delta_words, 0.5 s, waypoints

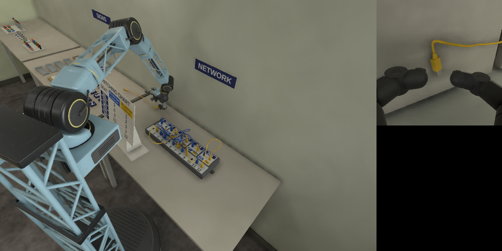R -177 992 1282, -31 89 34, -59 -46 66, 28, tips 0 -27 157, 30 124 157, 0 24 160, -30 125 157. Base. Camera 1050, 4 69 73, 100 -6 0

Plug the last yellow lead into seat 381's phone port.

R left 20 down 3 away 7 tipnear 17 ccw 1 tipright 17 close 1t500500500i500500500m500501500r500500501
